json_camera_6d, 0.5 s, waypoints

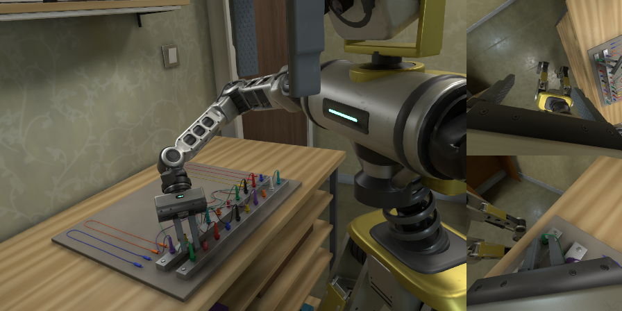R -93 195 779, 27 86 -43, -95 19 -23, 17. L 31 -72 302, 9 93 36, -29 -32 90, 110. Base. Camera 1312, -10 -93 -36
{"right": {"position": [-0.093, 0.195, 0.779], "rotation": [0.120, -0.477, -0.871, -0.954, 0.187, -0.234], "gripper": 0.017}, "left": {"position": [0.031, -0.072, 0.302], "rotation": [-0.951, 0.191, -0.243, -0.294, -0.318, 0.901], "gripper": 0.110}, "base": [0.000, 0.000, 0.000]}

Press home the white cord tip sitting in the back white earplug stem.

{"right": {"position": [-0.101, 0.158, 0.793], "rotation": [0.120, -0.475, -0.872, -0.955, 0.186, -0.233], "gripper": 0.017}, "left": {"position": [0.031, -0.072, 0.302], "rotation": [-0.951, 0.190, -0.243, -0.294, -0.318, 0.901], "gripper": 0.110}, "base": [0.000, 0.000, 0.000]}
